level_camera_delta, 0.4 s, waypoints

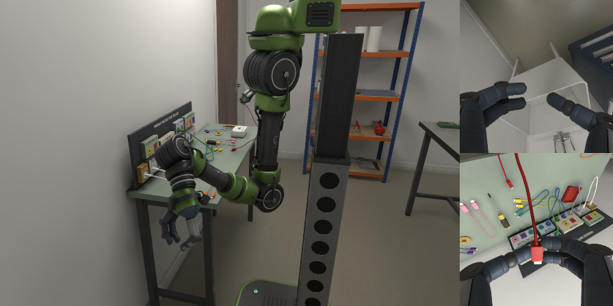R 71 388 1749, -66 73 -20, -21 -43 -88, 11, tips 0 -14 128, 12 14 130, -12 14 130. L -130 492 598, -16 96 -25, 69 -7 -72, 27, tips 0 22 129, 12 -21 131, -12 -21 130. Base. Camera 1544, 0 37 93, 100 0 0

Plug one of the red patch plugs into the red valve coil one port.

R500483501521464483489t500507497i500493497m500495498 L500500500500500500501t500501501i500499500m500500500 B500500500
